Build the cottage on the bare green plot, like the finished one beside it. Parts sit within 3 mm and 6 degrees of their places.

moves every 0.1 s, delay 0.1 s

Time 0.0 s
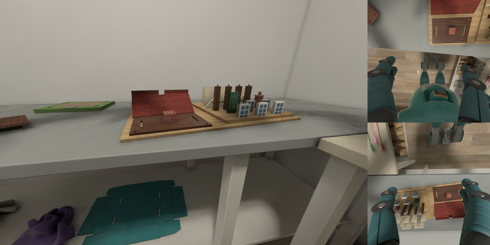C519 R530460295500600499402500479126t500425646i512574647m488574647e602421295 L465457308501600500598499522126t500575645i512426647m488426647e402415270 E488519

hold
R500497500e498504506 L500496500e499505505
R500489499e494508515 L500488499501500500500e499510513
R500481499501500500500e490506520 L500481500e500509516
R500477500e489502518 L500476500e503503515
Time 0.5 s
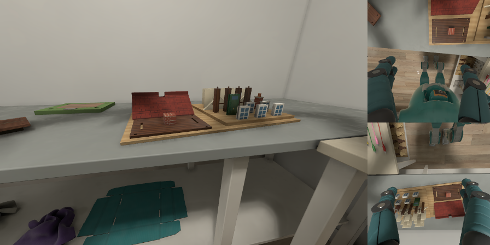C519 R530459294500600500402500478126t500425646i512574647m488574647e599427300 L465456308501600500598499522126t500575645i512426647m488426647e402422273 E488519

R500477500e489499515 L500476500e505500512
R500480500e489499513 L500481500e505500510
R500488501499500500500e491502511 L500489501e504502509
R500497501e494506508 L500498502e503507508
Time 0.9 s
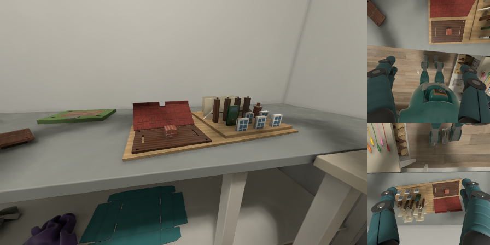C519 R530460293500600500402500478126t500425646i512574647m488574647e595436305 L466456307501600500598499522126t500575645i512426647m488426647e404431277 E488519

Le502507505
R500501500
L500498499500500500500
hold
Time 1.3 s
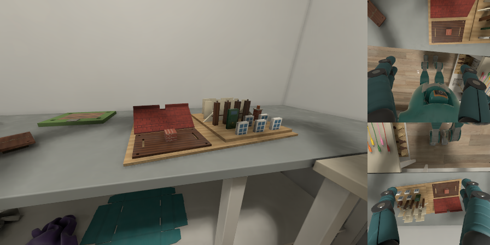C519 R530461293500600500402500478126t500425646i512574647m488574647e595438306 L465458307501600500598499522126t500575645i512426647m488426647e405434278 E488519

B500501501
B501505506
B503511515
B504518525
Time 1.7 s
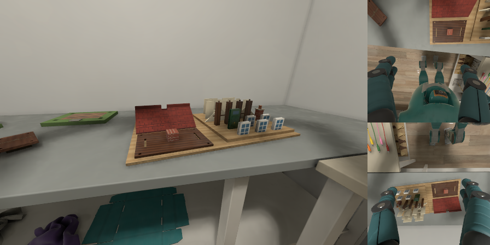C519 R530461293500600500402500478126t500425646i512574647m488574647e594438306 L466458307500600500598500522126t500575645i512426647m488426647e404434278 E488519

B505525533
B506529539
B507532543
B507533545
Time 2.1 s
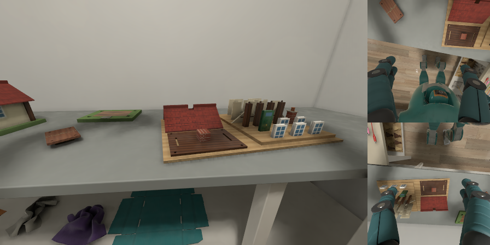C519 R530461293500600500402500478126t500425646i512574647m488574647e595438306 L465458307501600500598499522126t500575645i512426647m488426647e405434278 E488519

B507532544
B506530541
B505527536
B505522530
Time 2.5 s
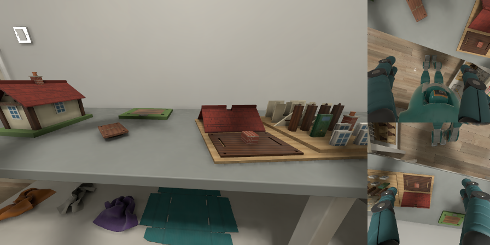C519 R530461293500600500402500478126t500425646i512574647m488574647e595438306 L465458307501600500598499522126t500575645i512426647m488426647e405434278 E488519

B504515521
B502508512
hold
hold
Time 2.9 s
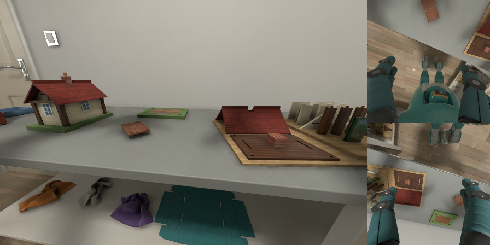C519 R530461293500600500402500478126t500425646i512574647m488574647e595438306 L465458307501600500598499522126t500575645i512426647m488426647e405434278 E488519

hold
hold
hold
hold
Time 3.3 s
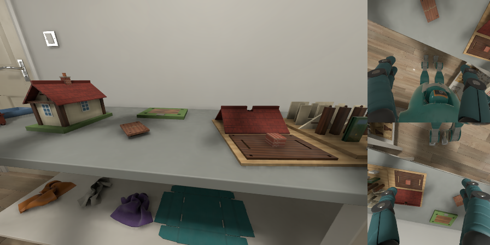C519 R530461293500600500402500478126t500425646i512574647m488574647e595438306 L465458307501600500598499522126t500575645i512426647m488426647e405434278 E488519

hold
E499500
E483499
E455498
E422498
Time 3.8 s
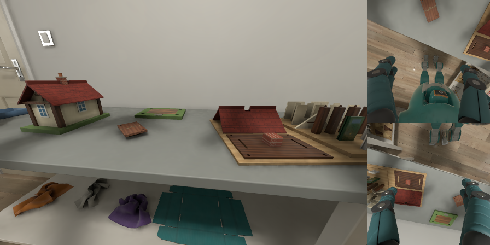C518 R526461295500600500404500472126t500425646i512574647m488574647e589438312 L460458304501600500596499528126t500575645i512426647m488426647e401434272 E484519

E399497
E395497
E412497
E444498
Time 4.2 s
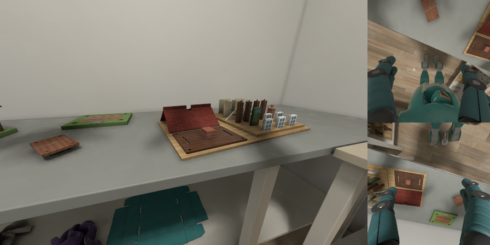C518 R495461299500600500424500435126t500425646i512574647m488574647e546438341 L432458281501600500576499565126t500575645i512426647m488426647e392434227 E460518

hold
hold
hold
hold
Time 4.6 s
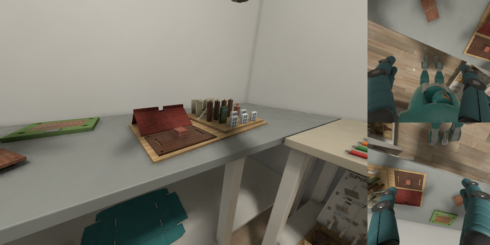C517 R488461299500600500431500428126t500425646i512574647m488574647e535438345 L427458274501600500569499572126t500575645i512426647m488426647e392434217 E454518

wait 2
R504503505500503500500t500504500i500496500m500496500e513496499 L502502503500497500500
R508506512500507500500t500512500i500488500m500488500e527495499 L505504506499493499500e504494503
R514509520500512500500e540495497 L510506510499488498500e506489503
R518512526500516500500t500510499i500490499m500490499e546499496 L513508513499485498500e508487505
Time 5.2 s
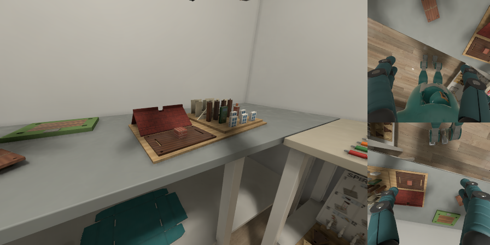C517 R491463302500600500426500433115t500433646i512565647m488565647e546437345 L429459276502600499563499577126t500575645i512426647m488426647e394432217 E454518

R520513528500518500500t500507499i500490499m500490499 L514509515499483498500e510487507
R520514529500518500500t500506500i500489500m500489500 L513509515499482498500e510488507
R520515529501518500500t500506500i500488500m500488500 L512509515499482498500e510489507
R520514529501518500500t500506500i500487500m500487500 L513508515499482497500e509493509
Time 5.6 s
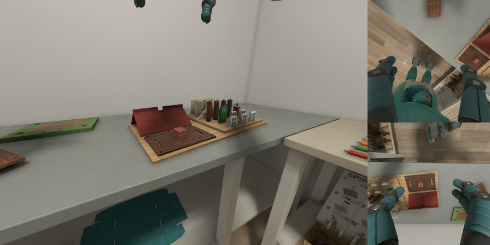C517 R499469315500600499410500455094t500442645i512553646m488553646e565439342 L434463282505600498541500591126t500575645i512426647m488426647e398426221 E454518

R520514529500518500500t500507500i500488500m500488500 L514509514499483497500
R520514529500519500500t500508500i500488500m500488500 L513510515500483497500
R520514529501519500500t500509500i500488500m500488500 L513509515500482497500
R520514529501518500500t500509500i500488500m500488500 L513509514500482497500
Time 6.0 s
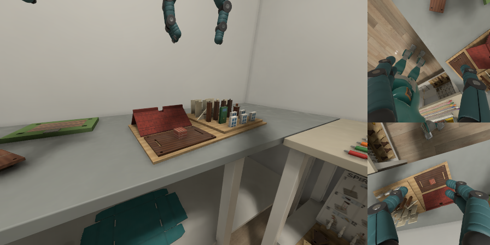C517 R508476327500600499402500483071t500451646i512539647m488539647e580440335 L440468289510600499515500599126t500575645i512426647m488426647e401427225 E454518

R520514528500518500500t500509500i500488500m500488500 L513509514500483498500
R520514528500518500500t500509500i500488500m500488500 L514509515500483498500
R520514529501518500500t500512500i500489500m500489500 L514508515501482497500
R520514529501518500500t500512500i500495500m500495500 L513509514501482497500
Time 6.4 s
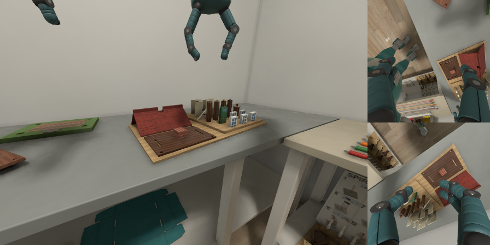C517 R516482340500600499401500511046t500461646i512524647m488524647e589439328 L447471296513599502488500599126t500575645i512426647m488426647e404428230 E454518

R520514528501518500500t500512500i500496500m500496500 L513510514501482497500
R520514529501518500500t500512500 L513509515501483498500
R520514529500518500500t500505499i500494499m500494499 L513509515501483498500
R520514528500518500500t500503500i500499500m500499500 L514509514501482497500
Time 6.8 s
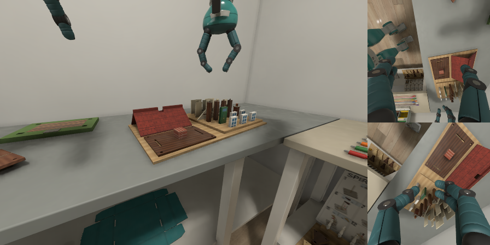C517 R525488353500600500407500538026t500476646i512519647m488519647e594438324 L452476302516599507461500592126t500575645i512426647m488426647e407428234 E454518

R520514528501518500500t500504499i500497499m500497499 L514508514502482497500
R520514529501518500500t500511497i500494498m500494498 L514508514502483498500
R520514529500518500500t500501500i500501500m500501500 L513509514502483498500
R520514528500518500500t500499501i500503501m500503501 L513509515502482498500
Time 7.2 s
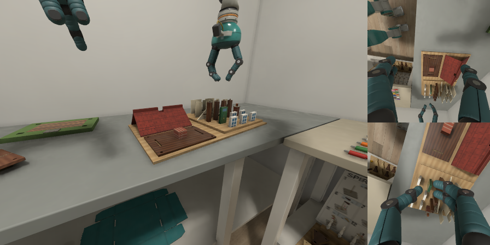C517 R534495366500600500421500562014t500483644i512515645m488515645e595437323 L458479309517598513438500578126t500575645i512426647m488426647e411428237 E454518

R520514528501518500500 L513509514502483498500
R520514528501518500500 L513509513502484498500
R520514528501518500500 L510506510502487498500
R520514529500518500500 L507504507501491499500
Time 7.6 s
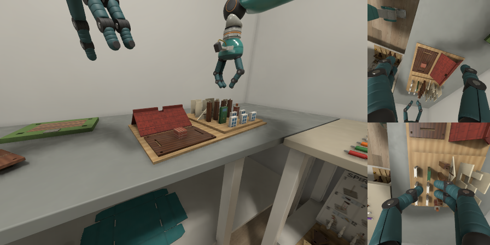C517 R542501379500600500442500581021t500480645i512518646m488518646e593438324 L464483315515597520420500560126t500575645i512426647m488426647e414428241 E454518

R519514528500518500500 L503502503
R519514528501518499500 L501501501
R519514528501517499500
R519513526500517500500
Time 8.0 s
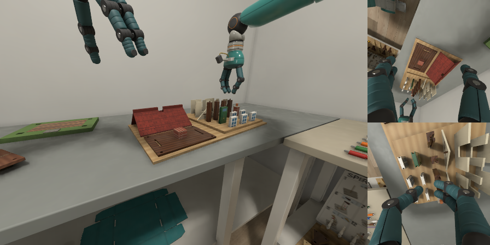C517 R551507391500600500466500594021t500480645i512518647m488518647e589441329 L465484316514597521417500556126t500575645i512426647m488426647e415428241 E454518

R514510520501513500500
R509507514501509500500
R505503507
hold
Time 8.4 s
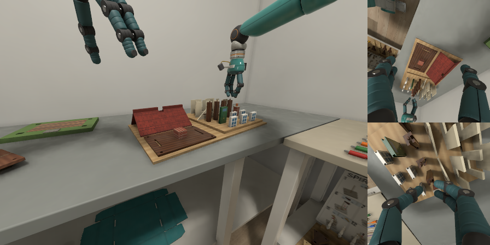C517 R556511400500600500484500599021t500480645i512518647m488518647e587444332 L465484316514597521417500556126t500575645i512426647m488426647e415428241 E454518

hold
hold
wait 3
R497504500500501500500
R495508500499501500500
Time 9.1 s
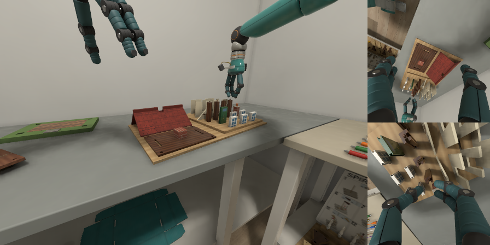C517 R556512400500600500484500599021t500480645i512518647m488518647e587444332 L465484316514597521417500556126t500575645i512426647m488426647e415428241 E454518

R496512500
R498513500
R499513500
R500511500
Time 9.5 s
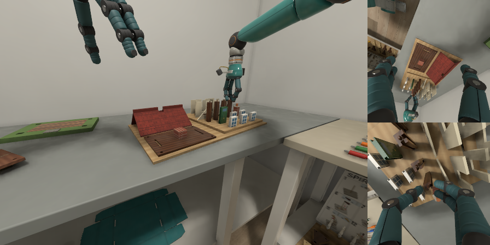C517 R555517400500600499484501599021t500480645i512518647m488518647e586445333 L465484316514597521417500556126t500575645i512426647m488426647e415428241 E454518

R500506500
hold
hold
Rt500504500i500496500m500496500
Rt500505500i500495500m500495500
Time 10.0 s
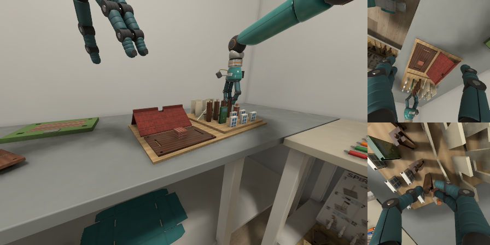C517 R555519400500600499484501599020t500481645i512518647m488518647e586445333 L465484316514597521417500556126t500575645i512426647m488426647e415428241 E454518

Rt500505500i500495500m500495500
Rt500505500i500495500m500495500
Rt500505500i500495500m500495500
Rt500499500i500499500m500495500
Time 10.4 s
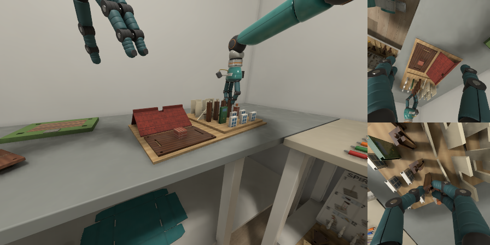C517 R555519400500600499484501599010t500486646i512514647m488512647e586445333 L465484316514597521417500556126t500575645i512426647m488426647e415428241 E454518

Rt500499500m500495500
Ri500500499m500495500
Rt500501500i500498500m500497500
Rt500505498i500496499m500499499
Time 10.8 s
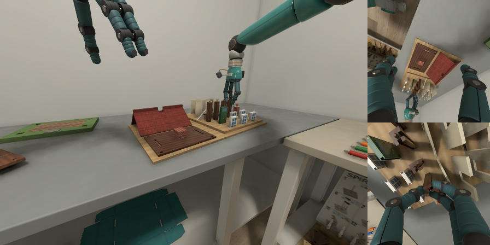C517 R555519400500600499484501599009t500484646i512514647m488507647e586445333 L465484316514597521417500556126t500575645i512426647m488426647e415428241 E454518

Rt500507497i500494498m500498498
hold
Ri500493498m500498499
Rt500505499
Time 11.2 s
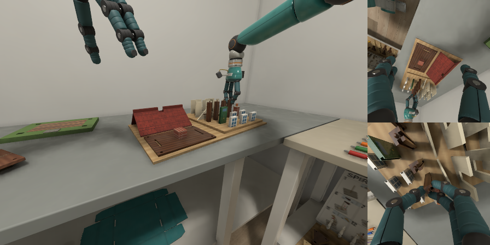C517 R555519400500600499484501599005t500487645i512513647m488504645e586445333 L465484316514597521417500556126t500575645i512426647m488426647e415428241 E454518

hold
R500499500
R500495500
R500489500
R500481501500499500500
R499473503500497500500
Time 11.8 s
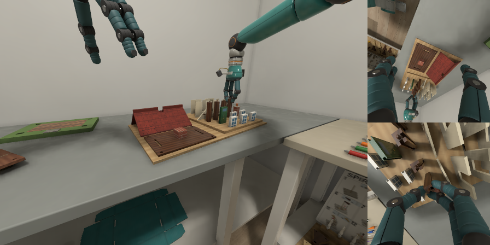C517 R555515400500600499484501599005t500487646i512513647m488504645e586445333 L465484316514597521417500556126t500575645i512426647m488426647e415428241 E454518

R497465508500493500500
R495461513500489500500
R494465516500486500500
R494473517500485500500
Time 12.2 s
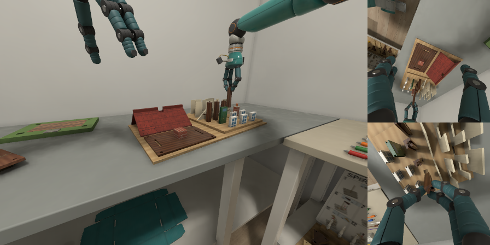C517 R553500404500600500471500596005t500487646i512513647m488504645e582446336 L465484316514597521417500556126t500575645i512426647m488426647e415428241 E454518

R495483513500488500500
R497490508500492500500
R499495504500496499500
hold
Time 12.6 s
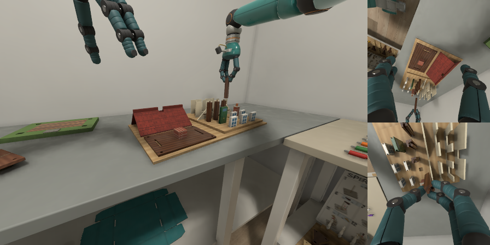C517 R552493409499600500456500590005t500487646i512513647m488504645e576448340 L465484316514597521417500556126t500575645i512426647m488426647e415428241 E454518

hold
hold
B502501503
B509505513
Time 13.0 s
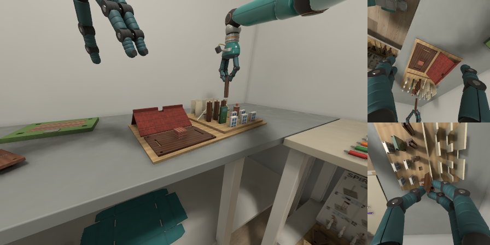C517 R552493409500600500456500590005t500487646i512513647m488504645e576448340 L465484316514597521417500556126t500575645i512426647m488426647e415428241 E454518

B518512528
B526519542
B533524554
B539528563
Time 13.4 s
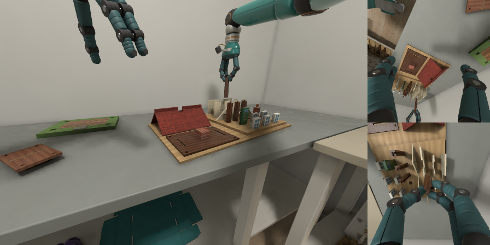C517 R551493409500600500456500590005t500487646i512513647m488504645e576448340 L465484316514597521417500556126t500575645i512426647m488426647e415428241 E454518

R499500500 B542531568
B544533570
B543533571
B540530567
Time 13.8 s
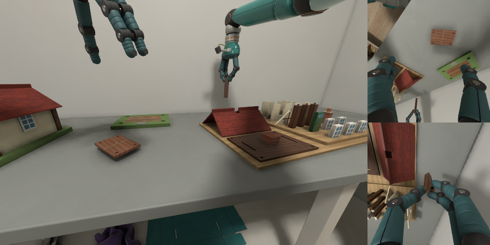C518 R551493409500600499456501590005t500487646i512513647m488504645e576448340 L465484316515597521417500556126t500575645i512426647m488426647e416428241 E454518

B536527560
R502499500501500501500 B531522550
B524517539
B516511525
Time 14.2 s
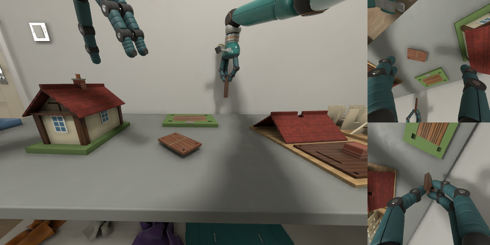C518 R551493409500600500456500590005t500487646i512513647m488504645e577448340 L465484316515597521417501556126t500575645i512426647m488426647e416428241 E454518

R503500499t500504498i500492496 B507504511
hold
hold
hold
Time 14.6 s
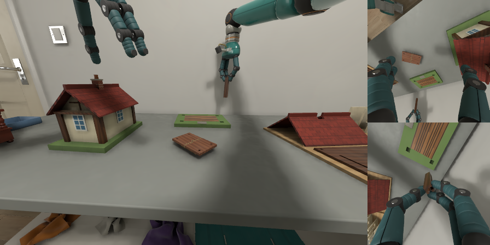C517 R552493409500600500456500590005t500487645i512513647m488504645e576448340 L465484316514597521417500556126t500575645i512426647m488426647e415428241 E454518

hold
hold
hold
hold
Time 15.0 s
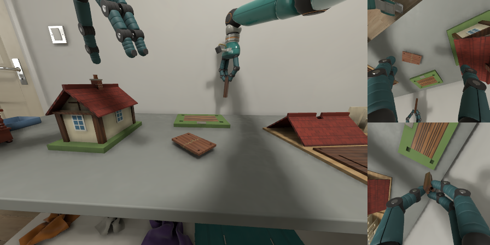C517 R551493409500600500456500590005t500487645i512513646m488504645e576448340 L465484316514597521417500556126t500575645i512426647m488426647e415428241 E454518

R498503496500497500500
R495507490500493500500
R493511483501489500500
R491515478501485501500
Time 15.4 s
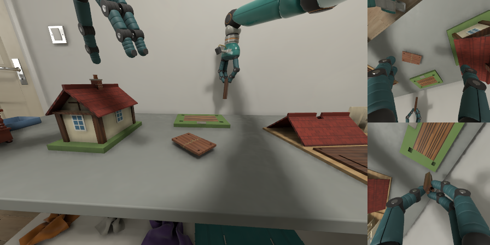C517 R550496405500600501447499585005t500487645i512513646m488504645e581446337 L465484316514597521417500556126t500575645i512426647m488426647e415428241 E454518

R490517475500483502500
R489518474500482502500
R488518474500482501500
R489518475500483501500
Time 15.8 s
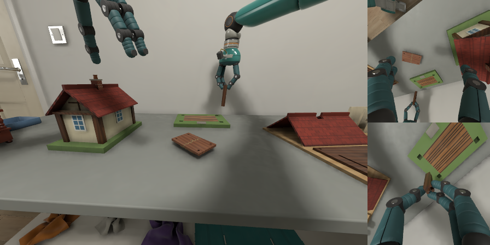C517 R545504393498600501427497568005t500487645i512513646m488504645e588442331 L465484316514597521417500556126t500575645i512426647m488426647e415428241 E454518

R489519475500483501500i500494498
R490520477500484501500
R492519484500489501500
R496517491499494501500
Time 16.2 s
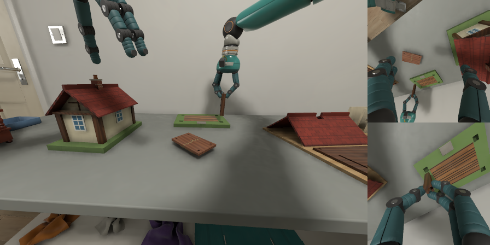C517 R541512384496600501414496550005t500487645i512513647m488504645e591439327 L465484316514597521417500556126t500575645i512426647m488426647e415428241 E454518

R499510496
hold
R500500500500500500500
hold
hold
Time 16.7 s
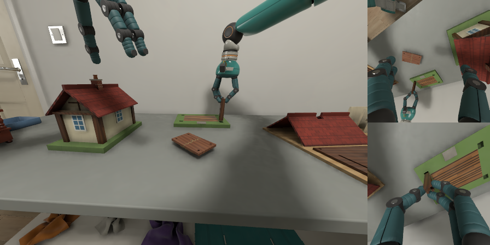C517 R540515383495600500413496548005t500487645i512513647m488504645e591439327 L465484316514597521417500556126t500575645i512426647m488426647e415428241 E454518

hold
hold
R500501499501499499500
R501502497501498499500
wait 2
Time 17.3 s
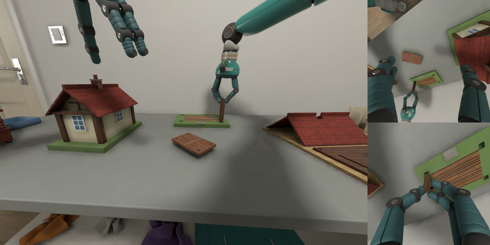C517 R541516382496600501412496547005t500487645i512513647m488504645e591439327 L465484316514597521417500556126t500575645i512426647m488426647e415428241 E454518

hold
hold
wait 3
R500501501499500501500
R501501501
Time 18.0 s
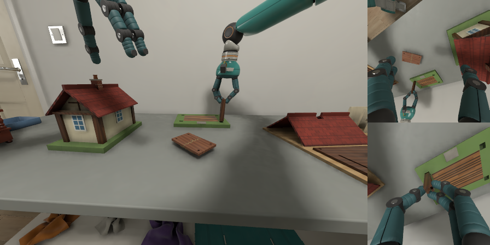C517 R541516382496600500412496547005t500487645i512513647m488504645e591439327 L465484316514597521417500556126t500575645i512426647m488426647e415428241 E454518

R501503501499500501500
R501504500
R500505500
R500505500
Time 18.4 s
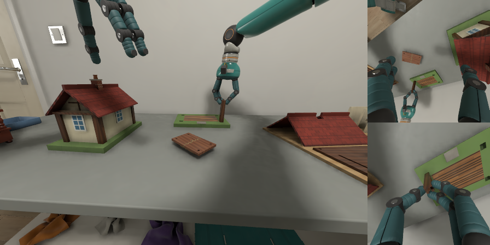C517 R541517382495600499412496547005t500487645i512513647m488504645e591439327 L465484316514597521417500556126t500575645i512426647m488426647e415428241 E454518

R500506500
R500506500
hold
R500501500
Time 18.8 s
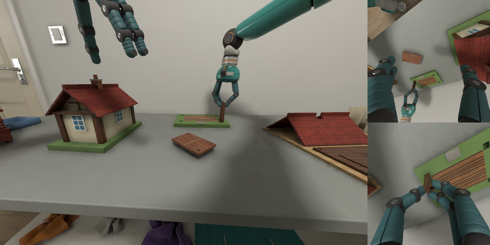C517 R541520382495600500412496547005t500487645i512513647m488504645e590440328 L465484316514597521417500556126t500575645i512426647m488426647e415428241 E454518

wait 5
Rt500502499i500497499
Rt500501500i500499500
Rt500498500i500502500m500502500
Rt500497500i500503500m500503500
Rt500496500i500504500m500505500
